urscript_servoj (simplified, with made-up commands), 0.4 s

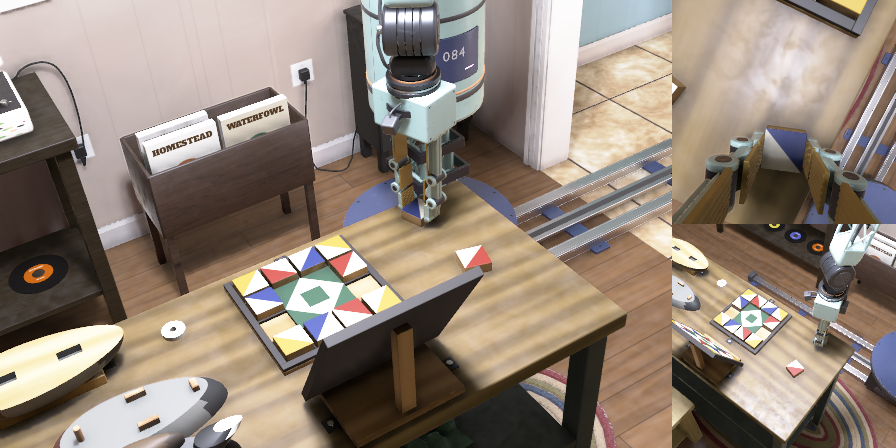R joints 37 45 123 1 12 35, 534 -377 36, 0 1 -100, -96 -28 0, 47. Torso joints 146. Camera 1565 -1041 944, -71 34 -61, 49 87 -9
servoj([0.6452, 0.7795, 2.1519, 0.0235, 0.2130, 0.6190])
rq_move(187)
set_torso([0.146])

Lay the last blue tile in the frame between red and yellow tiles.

servoj([0.6499, 0.7188, 2.1373, 0.0161, 0.2842, 0.5519])
rq_move(195)
